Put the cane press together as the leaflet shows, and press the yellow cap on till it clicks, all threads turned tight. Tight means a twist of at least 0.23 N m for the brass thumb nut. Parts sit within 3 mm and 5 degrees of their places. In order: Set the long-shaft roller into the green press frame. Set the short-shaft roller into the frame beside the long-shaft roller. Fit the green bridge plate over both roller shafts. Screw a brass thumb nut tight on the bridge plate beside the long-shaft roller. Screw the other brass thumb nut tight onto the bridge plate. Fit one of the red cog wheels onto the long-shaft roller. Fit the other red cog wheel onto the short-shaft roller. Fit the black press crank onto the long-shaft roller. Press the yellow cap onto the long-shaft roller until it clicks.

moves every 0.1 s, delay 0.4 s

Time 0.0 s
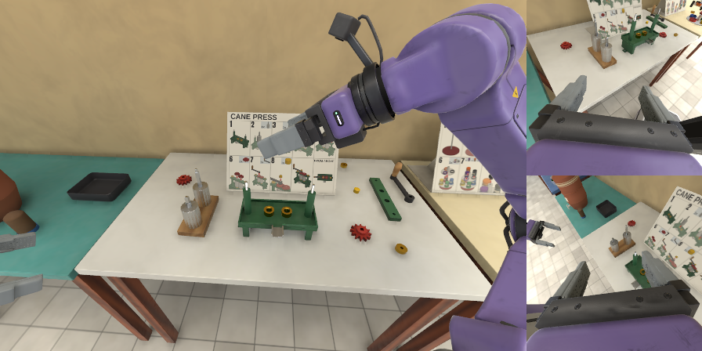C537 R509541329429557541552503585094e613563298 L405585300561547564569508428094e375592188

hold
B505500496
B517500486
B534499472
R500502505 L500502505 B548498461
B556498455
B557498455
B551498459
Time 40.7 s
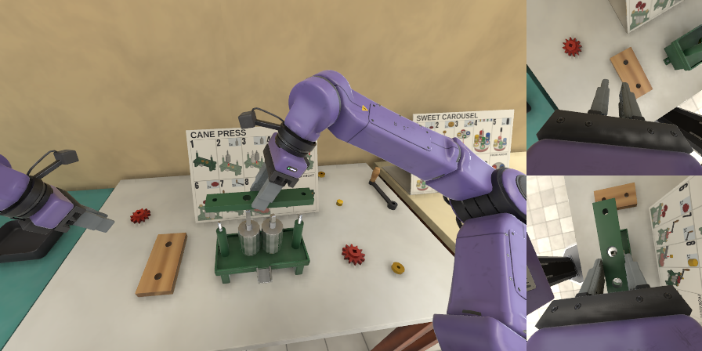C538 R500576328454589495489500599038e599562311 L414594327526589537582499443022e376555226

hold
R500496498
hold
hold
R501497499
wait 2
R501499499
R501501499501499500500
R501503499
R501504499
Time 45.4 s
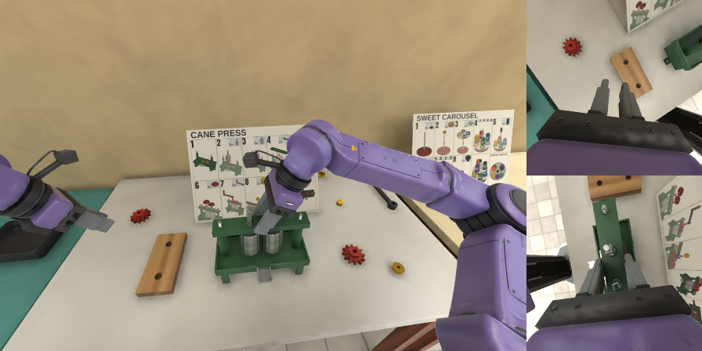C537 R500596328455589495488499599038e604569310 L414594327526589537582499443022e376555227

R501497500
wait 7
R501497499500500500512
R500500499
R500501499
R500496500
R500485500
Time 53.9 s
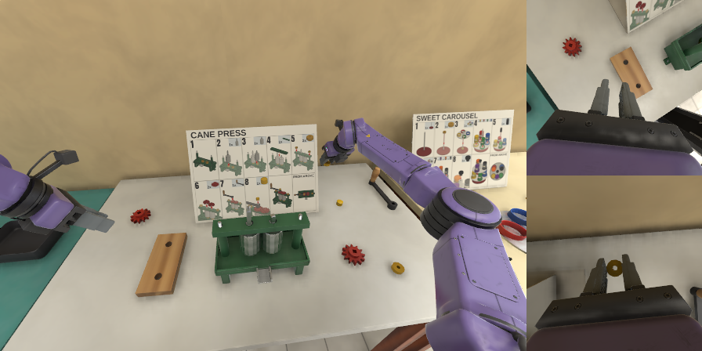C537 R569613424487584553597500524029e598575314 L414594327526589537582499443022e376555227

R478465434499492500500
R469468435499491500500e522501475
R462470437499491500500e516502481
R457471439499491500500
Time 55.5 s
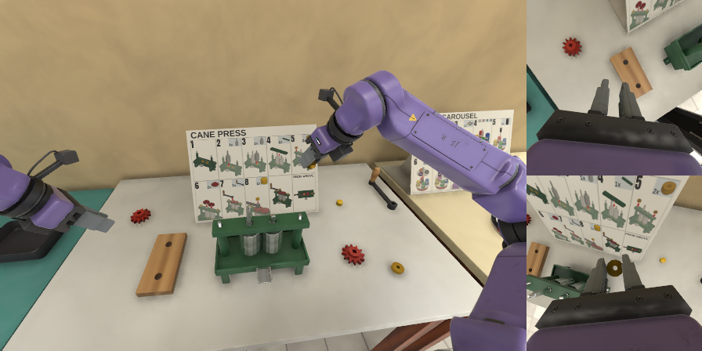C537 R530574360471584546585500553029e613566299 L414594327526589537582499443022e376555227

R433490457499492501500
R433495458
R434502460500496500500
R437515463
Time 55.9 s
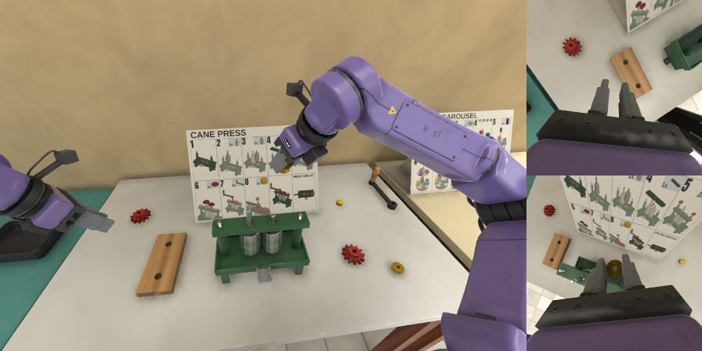C537 R509568345467584543579500561029e601558308 L414594327526589537582499443022e376555227

R443527468
R457537476
R472540485
R486537492e490516510
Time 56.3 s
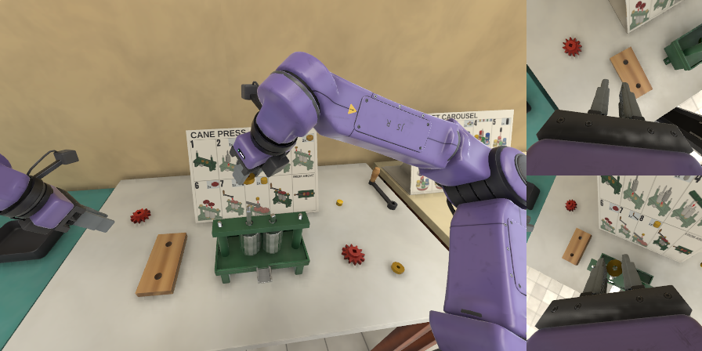C537 R491567335465584541576500565029e590552312 L414594327526589537582499443022e376555227

R494531497
R498523499
R500517500
R500511500
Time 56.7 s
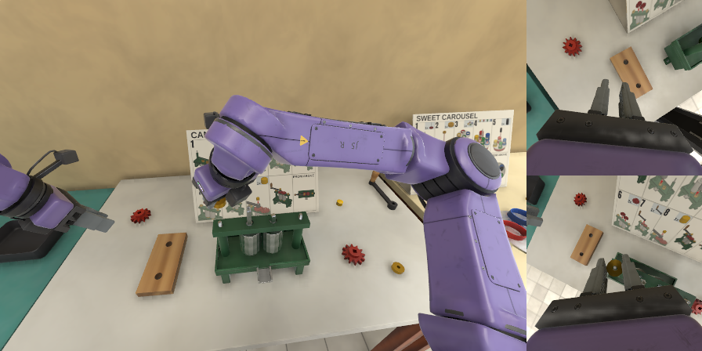C537 R478577327465584541576500565029e578551317 L414594327526589537582499443022e376555227

R501507500
R500503500
hold
hold
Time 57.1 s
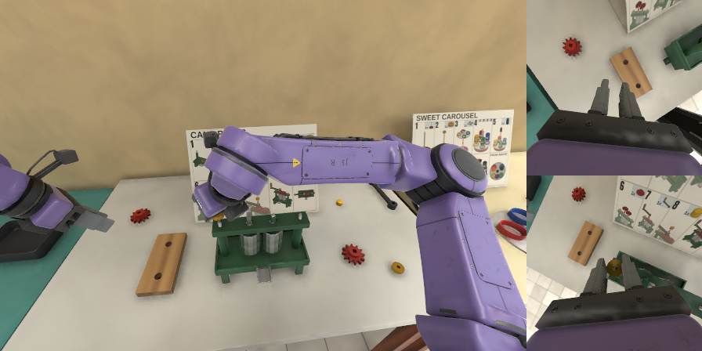C537 R477585327465584541576500565029e578555319 L414594327526589537582499443022e376555227

hold
R500501500
R501503499
R501505499
R501506499
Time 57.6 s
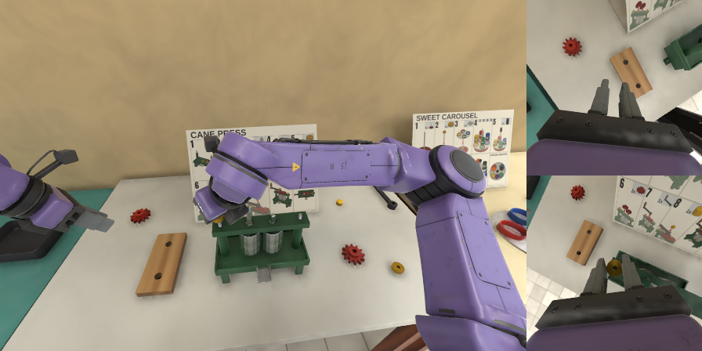C537 R477586327465584541576500565029e578556319 L414594327526589537582499443022e376555227

R500507499
R500507499
R500507500
R501507500
R501506500
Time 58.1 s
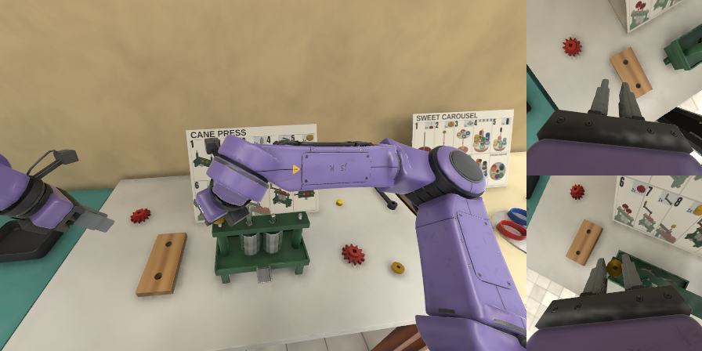C537 R477587327465584541576500565029e578556319 L414594327526589537582499443022e376555227

hold
hold
R500502500500500500500
hold
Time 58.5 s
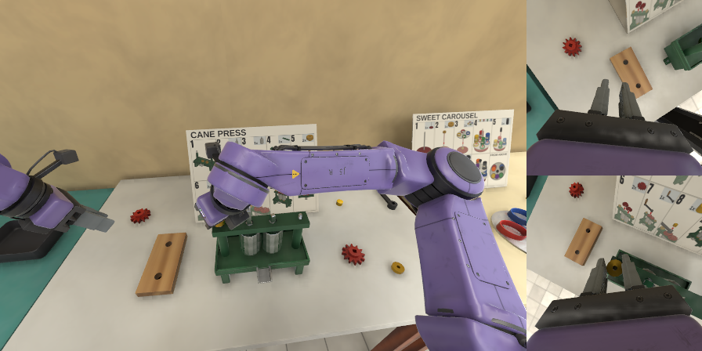C537 R477589327465584541576500565029e578557319 L414594327526589537582499443022e376555227

hold
R500500500
hold
hold
hold
R500500500500500500512
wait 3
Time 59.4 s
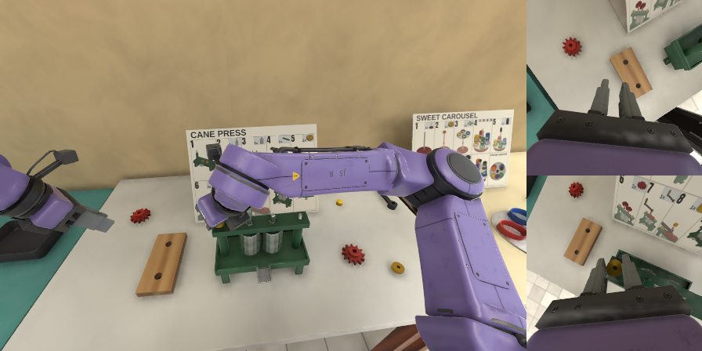C537 R477589327464584541576500565029e578557319 L414594327526589537582499443022e376555227

hold
R501501499495500496500
R501503498489500491500
R502504498484500486500
R502504497481500483500
R502503497480500482500
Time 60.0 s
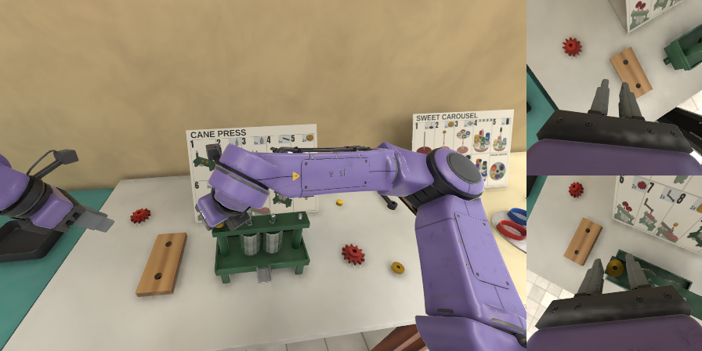C537 R477589327465584541576500565041e578557319 L414594327526589537582499443022e376555227

R502502496479500482500
R503501496479500482500
R503500497480499482500
R502500498485483485500
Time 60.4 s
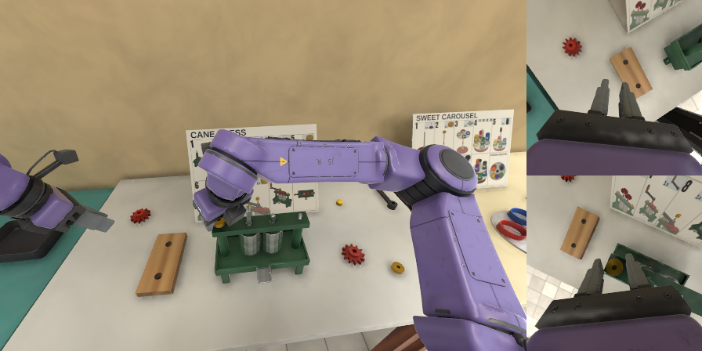C537 R478591326476593528576500565041e572555320 L414594327526589537582499443022e376555227

R501500498491463490500
R500500499496444495500
R501500499499434498500
R501500500500430500500
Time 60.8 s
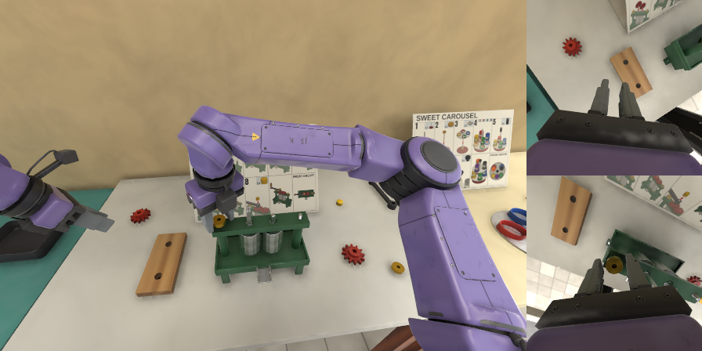C537 R479591325495600507575500566041e563551319 L414594327526589537582499443022e376555227

R500500500500428500500
R500499500500428500500
R500500500500427500500
R500500500500428500500
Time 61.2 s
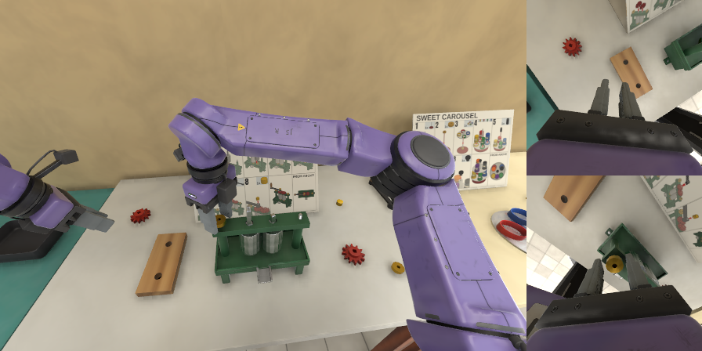C537 R479591325500600500532500595041e561548318 L414594327526589537582499443022e376555227

R500500500500428500500
R500500500500428500500
R500500500500427500500e501498499
R500499500500427500500
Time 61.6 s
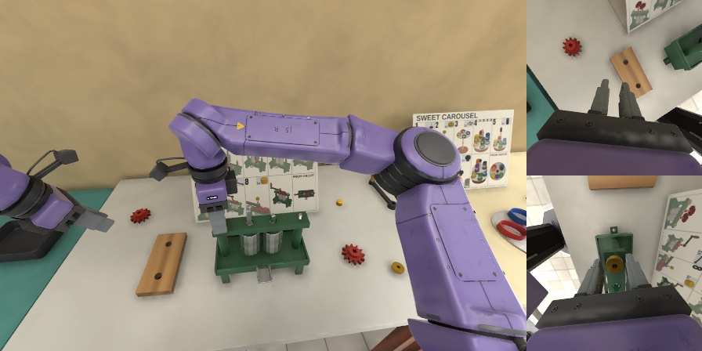C537 R479591325500600500459500591041e562546317 L414594327526589537582499443022e376555227

R501499500500429500500
R500500500500445500500
R500500500500465500500
R500500500
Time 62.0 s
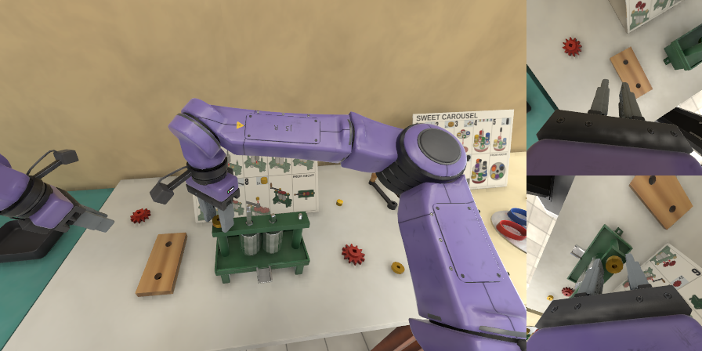C537 R479591325500600500408500539041e562545317 L414594327526589537582499443022e376555227

R500500500500494500460
hold
hold
hold
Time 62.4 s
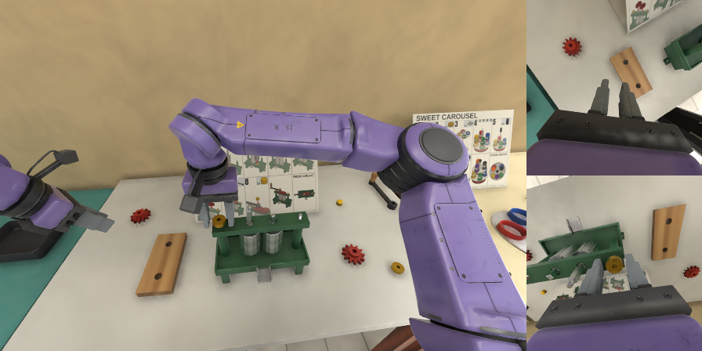C537 R479591325500600500401500484041e562545316 L414594327526589537582499443022e376555227

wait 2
R500500500500523500500
R500500500500546500500
R500500500500566500500
R500500500500575500500
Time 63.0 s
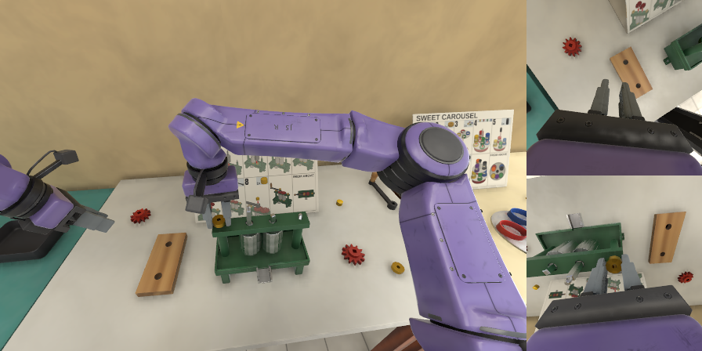C537 R479591325500600500402500482028e562545316 L414594327526589537582499443022e376555227

R500500500500578500500
R501500500500579500500e500507504
R501500500500579500500
R501500500500579500500
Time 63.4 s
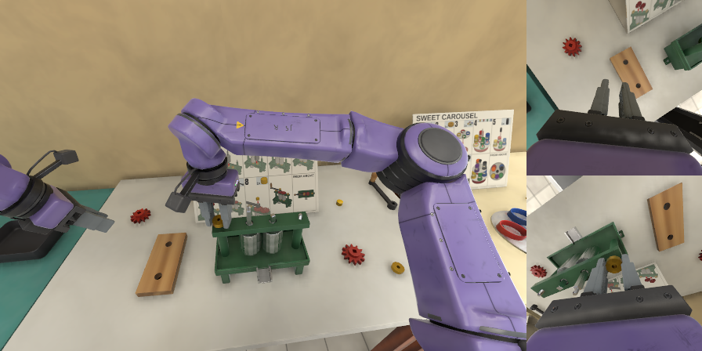C537 R479591325500600500406500534028e562545316 L414594327526589537582499443022e376555227

R501500500500580500500
R501500500500580500500
R500500500500580500500
R500500500500580500500
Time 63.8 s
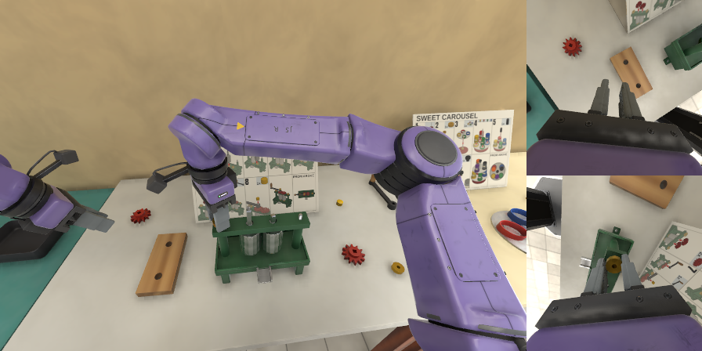C537 R479591325500600500460500592028e562547317 L414594327526589537582499443022e376555227

R500500500500580500500
R500500500500580500500e499510504
R500500500500579500500
R500500499500579500500
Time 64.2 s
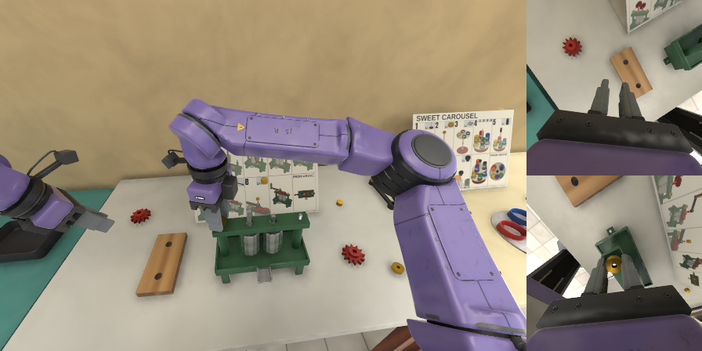C537 R479591325500600500540500592027e561549318 L414594327526589537582499443022e376555227

R500500499500579500500
R500500499500580500500
R500500499500580500500
R500500499500580500500
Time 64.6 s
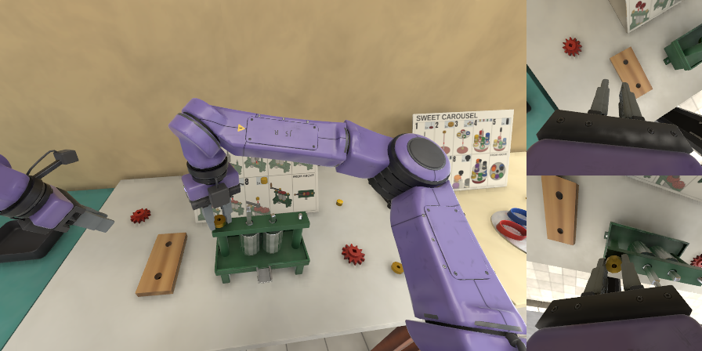C537 R479591325500600500594500533027e561551319 L414594327526589537582499443022e376555227

R500500500500580500500e498513505
R500500500500580500500
R500500500500580500500
R500500500500579500500
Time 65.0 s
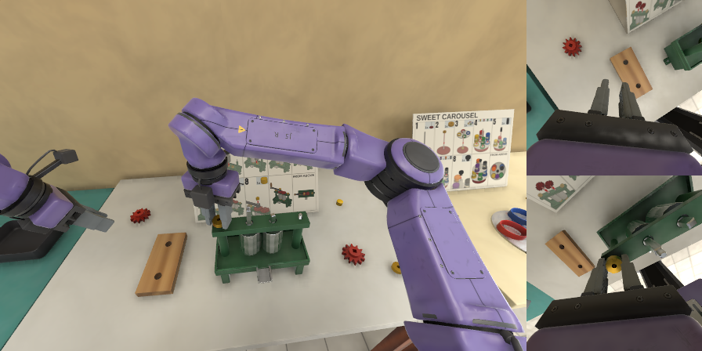C537 R479591325500600500589500454027e561554321 L414594327526589537582499443022e376555227

R500500500500579500500
R500500500500576500500
R500500500500557500500
R500500500500535500500
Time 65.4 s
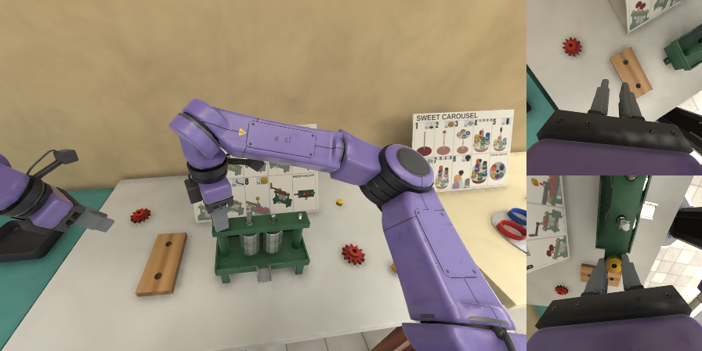C537 R479591325500600500536500407027e560557322 L414594327526589537582499443022e376555227

hold
hold
hold
hold
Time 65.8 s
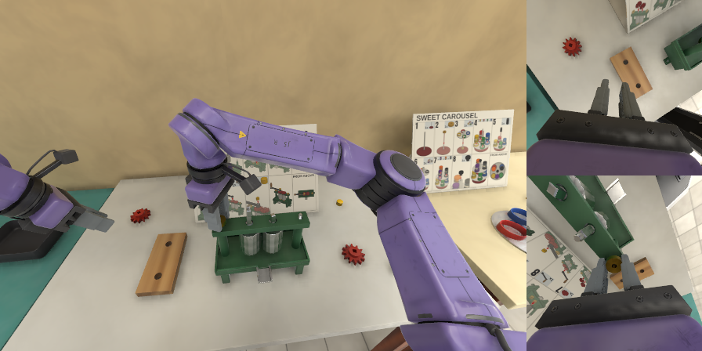C537 R479591325500600500465500406027e559561323 L414594327526589537582499443022e376555227

R500500500500500500511
hold
hold
hold
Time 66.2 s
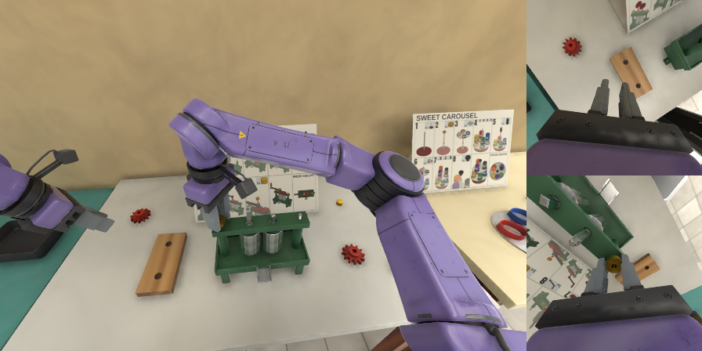C537 R479591325500600500457500410027e559561323 L414594327526589537582499443022e376555227

R501500499500496500500
R501500499500477500500
R500500499500455500500
R500500500500437500500
R500500500500428500500
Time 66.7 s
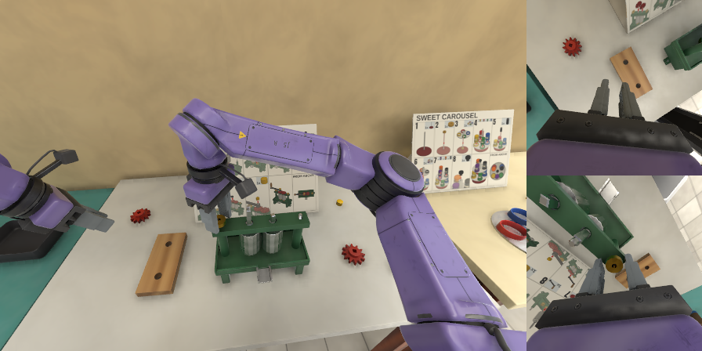C537 R479591325500600500457500410038e559561323 L414594327526589537582499443022e376555227

R500500501500424500500
R500499500500423500500
R500499500500422500500
R500499500500422500500
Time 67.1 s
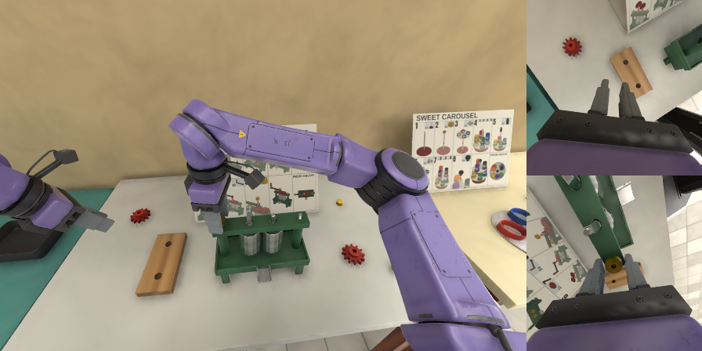C537 R479591325500600500508500400038e560559322 L414594327526589537582499443022e376555227

R501500500500422500500
R501500500500422500500
R500500500500422500500
R500500500500422500500e501495498
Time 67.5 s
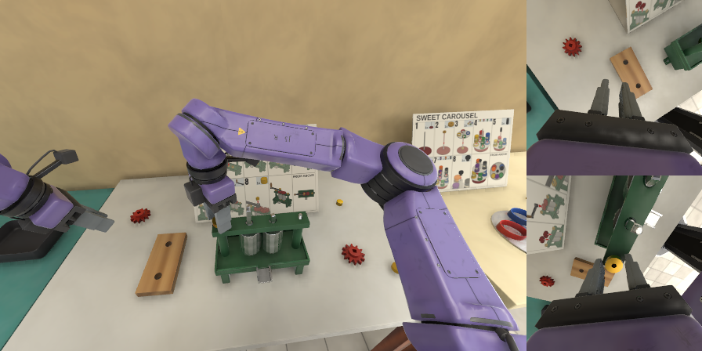C537 R479591325500600500577500436038e560555321 L414594327526589537582499443022e376555227

R500500500500422500500
R500499500500422500500
R500500500500422500500
R500500500500422500500
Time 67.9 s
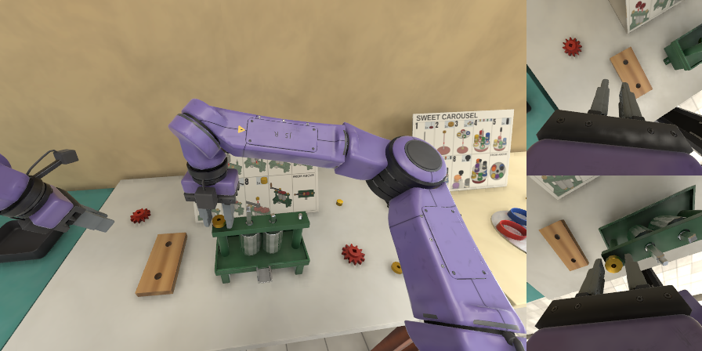C537 R479591325500600500599500511038e561552320 L414594327526589537582499443022e376555227

R500500500500422501500
R500499500500422500500
R500500500500422500500
R500499500500422500500
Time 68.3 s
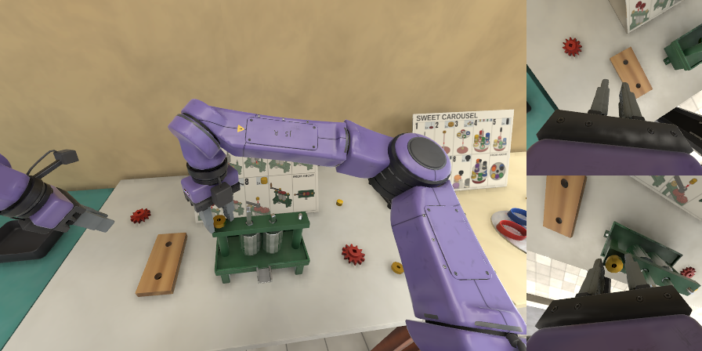C537 R479592325500600500561500580038e561550319 L414594327526589537582499443022e376555227

R500500500500422500500
R500500500500422500500
R501500500500422500500
R501500500500422500500
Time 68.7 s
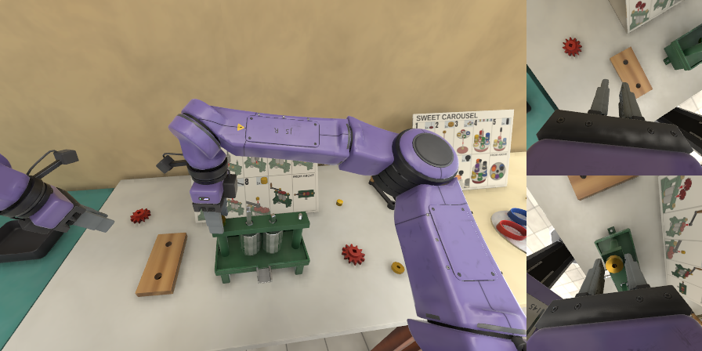C537 R479591325500600501485500599038e562547318 L414594327526589537582499443022e376555227

R500500500500422500500
R500499500500426500500
R500499500500445500500
R500500500500467500500
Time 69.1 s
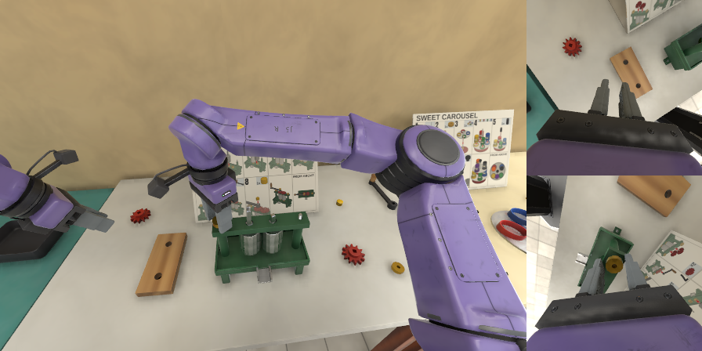C537 R479592325500600500418500557038e562546317 L414594327526589537582499443022e376555227

hold
R500500500500495500462
hold
hold
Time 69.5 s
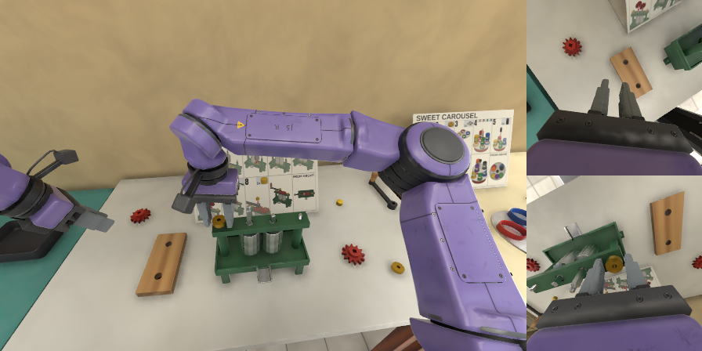C537 R479591325499600500400499496038e562544316 L414594327526589537582499443022e376555227

hold
R500500500500504500500
R500500500500523500500
R500500500500545500500e499505503
R500500500500564500500
R500500500500574500500
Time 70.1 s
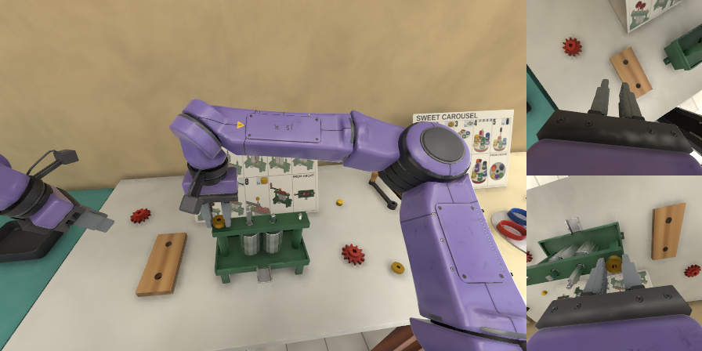C537 R479591325500600500400500492029e562544316 L414594327526589537582499443022e376555227

R500500500500578500500
R500500500500580500500
R500500500500580500500
R501500500500580500500
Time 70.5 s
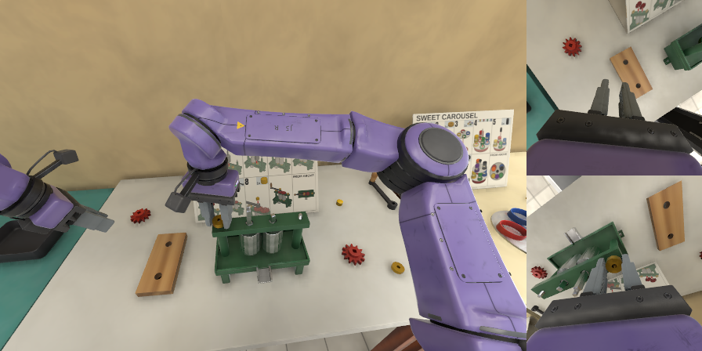C537 R479592325500600500406500534029e562546317 L414594327526589537582499443022e376555227

R501500500500580500500
R501500500500580500500e500509504
R501500500500580501500
R500500499500580501500
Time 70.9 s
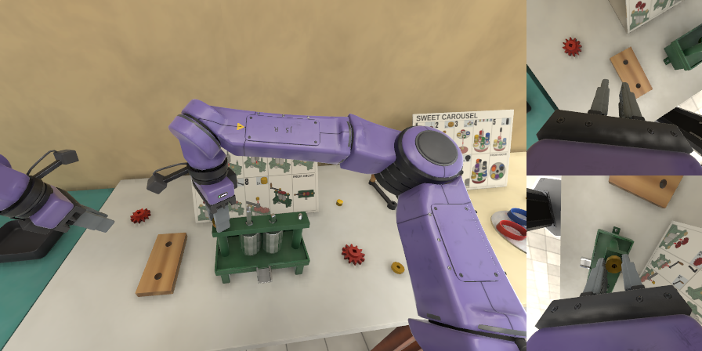C537 R479592325500600500452500587029e562547317 L414594327526589537582499443022e376555227

R500500499500580501500
R500500499500580500500
R500500499499580500500
R500500499499580500500
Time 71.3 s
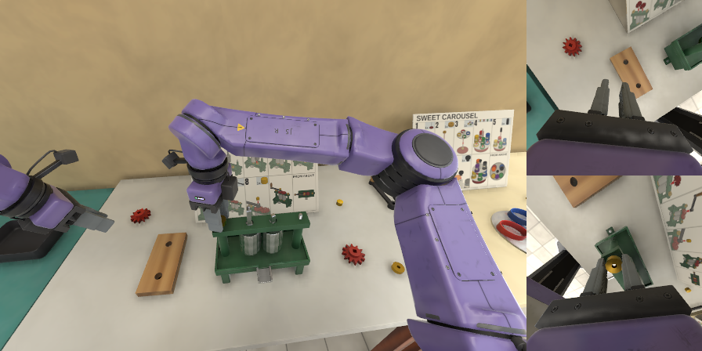C537 R479591325500600500541500591029e562549319 L414594327526589537582499443022e376555227

R500500499499579501500
R500500499500579501500
R500500499500580501500
R500500499500580500500e498512505
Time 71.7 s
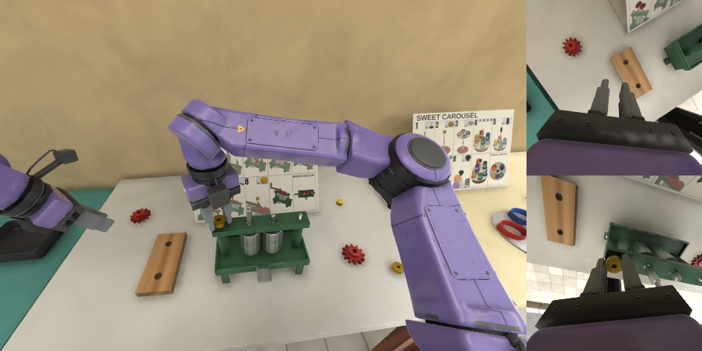C537 R479591325500600501595500532029e561551319 L414594327526589537582499443022e376555227

R500500499500580500500
R500500499500580501500
R500500499500580501500
R500500499500580501500
